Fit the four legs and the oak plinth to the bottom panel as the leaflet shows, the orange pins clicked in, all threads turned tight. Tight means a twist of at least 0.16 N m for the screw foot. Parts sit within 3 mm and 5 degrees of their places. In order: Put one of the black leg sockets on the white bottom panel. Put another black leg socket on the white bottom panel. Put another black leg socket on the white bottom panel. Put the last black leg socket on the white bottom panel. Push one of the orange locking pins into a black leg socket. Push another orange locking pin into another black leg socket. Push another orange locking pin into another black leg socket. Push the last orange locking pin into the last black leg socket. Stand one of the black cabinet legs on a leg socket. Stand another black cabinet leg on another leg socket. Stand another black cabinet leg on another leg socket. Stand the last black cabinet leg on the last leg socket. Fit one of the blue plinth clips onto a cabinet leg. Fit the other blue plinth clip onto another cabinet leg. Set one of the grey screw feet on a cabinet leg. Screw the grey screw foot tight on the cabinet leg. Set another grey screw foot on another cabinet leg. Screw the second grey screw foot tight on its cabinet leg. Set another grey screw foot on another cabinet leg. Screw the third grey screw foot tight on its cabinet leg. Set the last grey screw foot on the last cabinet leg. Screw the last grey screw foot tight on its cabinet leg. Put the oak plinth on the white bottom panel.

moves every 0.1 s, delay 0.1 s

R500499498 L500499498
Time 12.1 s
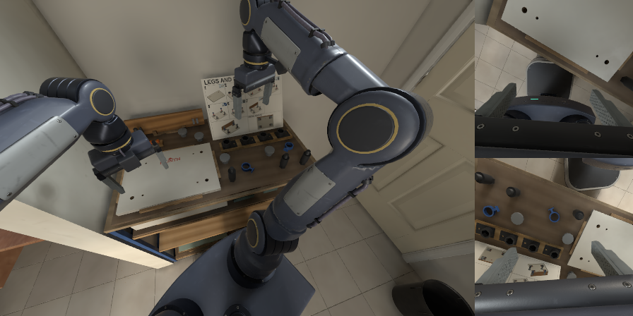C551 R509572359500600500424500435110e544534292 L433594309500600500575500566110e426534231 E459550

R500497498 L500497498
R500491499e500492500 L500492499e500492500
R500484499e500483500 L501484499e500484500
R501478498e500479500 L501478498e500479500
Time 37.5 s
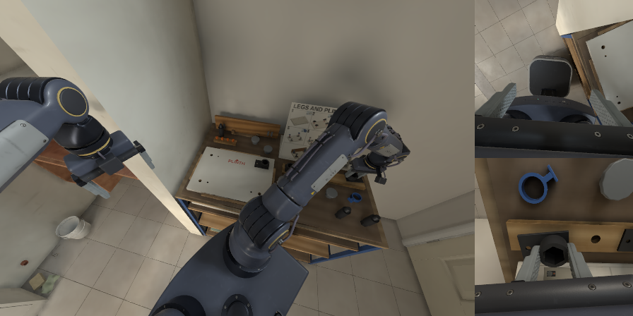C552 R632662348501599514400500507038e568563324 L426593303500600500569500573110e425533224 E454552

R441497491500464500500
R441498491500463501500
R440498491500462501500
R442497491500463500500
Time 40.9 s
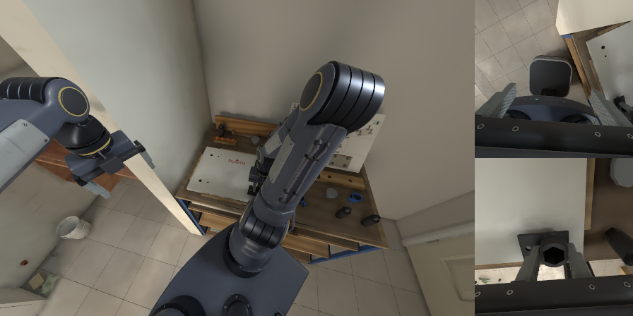C552 R523665330496599486597500475038e537536307 L426593303500600500569500573110e426533225 E454552

R501509500
R500509498
R500508498e508506510
R500507499
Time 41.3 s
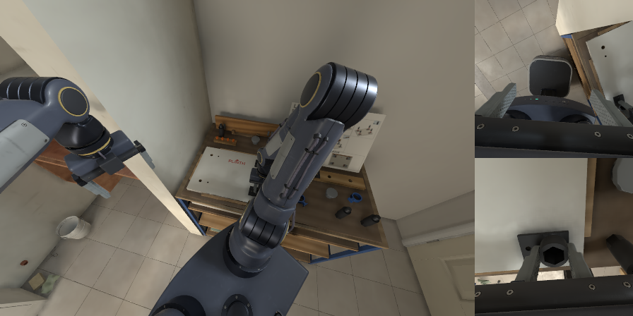C552 R524670330496599486597500475038e539538312 L426593303500600500569500573110e426533225 E454552

R500504499
hold
hold
R500501499500500500518
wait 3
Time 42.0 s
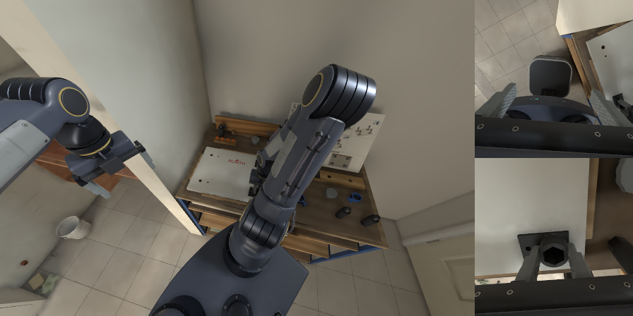C552 R524671331496599486597500475038e541540315 L426593303500600500569500573110e426533225 E454552

hold
hold
R500499498
hold
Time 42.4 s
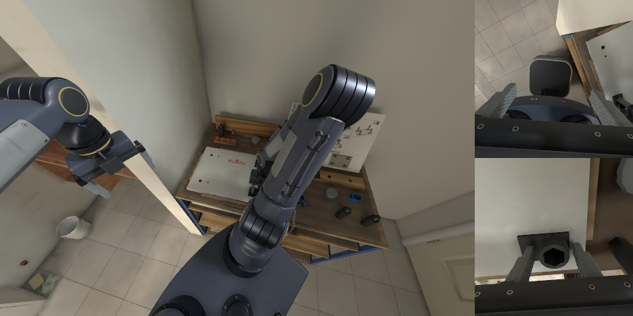C552 R523671331496599486597500475056e541540315 L426593303500600500569500573110e426533225 E454552

hold
hold
R501489500
R504479502501503500504
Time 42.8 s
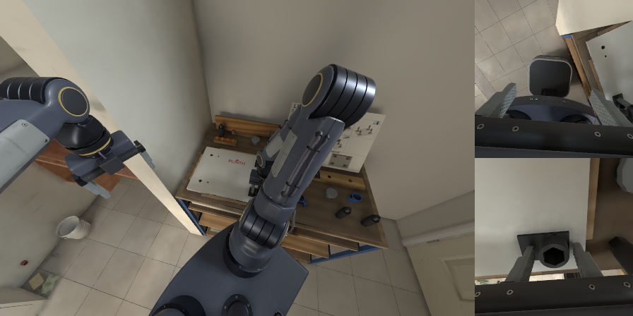C552 R523671330496599486597500475056e541540315 L426593303500600500569500573110e426533225 E454552

R510479509502517499500
R517484518502532498500
R525487526502544498500
R530488530502551498500
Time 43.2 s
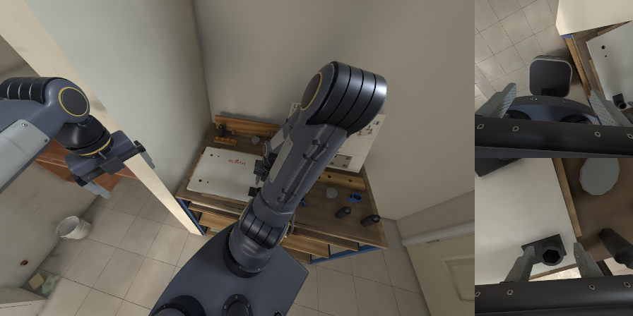C552 R529663337495599490583499445060e537536306 L426593303500600500569500573110e426533225 E454552

R533488532502553498500
R536488532502553497500
R539489530501552496500
R541490530500552496500
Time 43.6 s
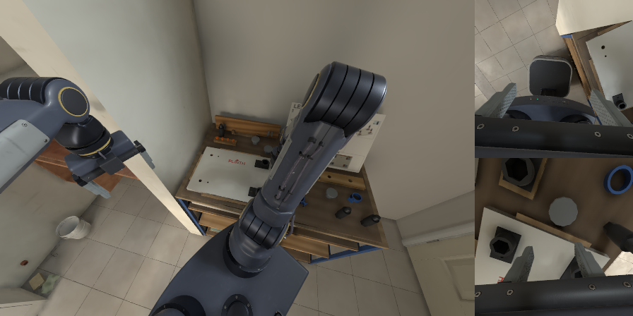C552 R544658351494600498517499401060e538536306 L426593303500600500569500573110e426533225 E454552

R543490529500551496500
R542491527500549497500
R534493521500540497500
R522495514499527498500
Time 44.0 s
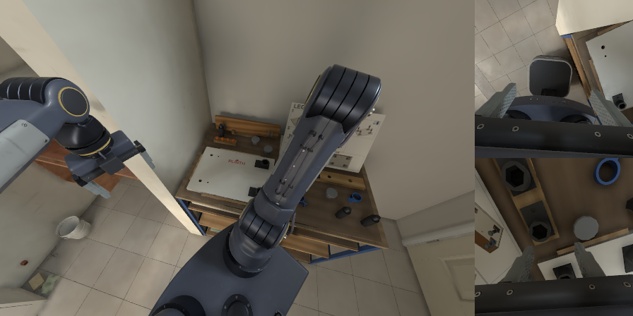C552 R562654364498600500445499416060e541539312 L426593303500600500569500573110e426533225 E454552

R511496506500514499500
hold
hold
hold
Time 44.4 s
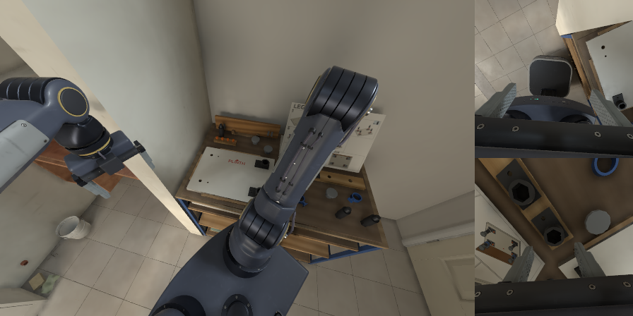C552 R567653366500600500431500428060e543540315 L426593303500600500569500573110e426533224 E454552

R500500499
hold
R500504499
R499512499
R499521499e511509510
